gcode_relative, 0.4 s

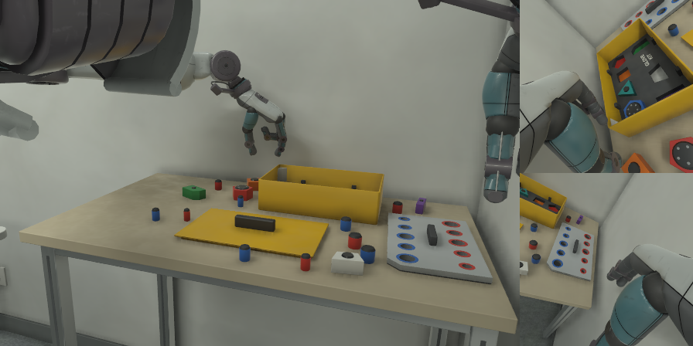R 444 -464 237, 0 0 -100, 100 0 0, 119, tips 21 -14 152, 30 130 154, 6 130 155. L 852 151 124, 15 8 -99, -45 90 1, 30, tips 22 -23 153, 22 -92 154, 9 -54 91. Base. Camera -99 -505 351, 79 56 -25, 58 -81 2

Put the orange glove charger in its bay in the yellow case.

T2 G91 G1 X-0.7 Y33.2 Z-22.2 A-1.2 B-0.7 C7.8 S37.0
T2 M100 (middle) 0.0 1.0 0.2
